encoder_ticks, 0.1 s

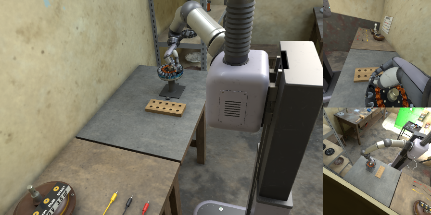R joints 122 43 -34 60 -145 99 74, 350 -430 984, -47 36 -81, 60 80 0, 0, tips 13 30 105, 13 47 106, 5 38 53, -8 36 48. Torso joints 816. Base. Camera 27 625 1586, 30 -73 -61, -95 -30 -11
3435,2535,1663,2733,400,3169,2893,0,13,30,105,13,47,106,5,38,53,-8,36,48,816,0,0,2048

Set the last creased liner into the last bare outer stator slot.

3397,2555,1679,2684,404,3186,2892,0,14,41,101,15,37,103,5,38,53,-8,36,47,816,0,0,2048
